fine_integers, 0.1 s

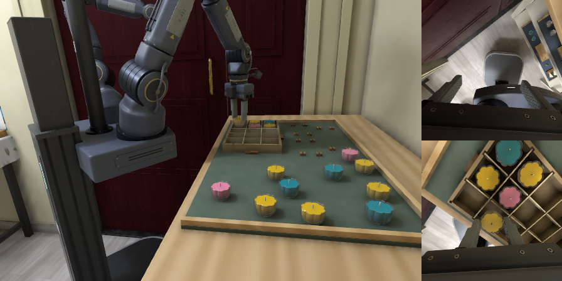R 406 -239 925, 0 0 -100, -9 -100 0, 43. L 307 163 1097, 0 0 -100, 0 -100 0, 110. Base. Camera -286 -938 1166, 59 74 -32, 77 -63 -5
40621,-23851,92542,-31351,1340,-29,4313,30747,16292,109658,-31407,2,28,11000,0,0,0

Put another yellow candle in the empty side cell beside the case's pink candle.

40623,-23811,90936,-31355,1332,-35,3313,30747,16292,109658,-31408,1,14,11000,-2,6,3
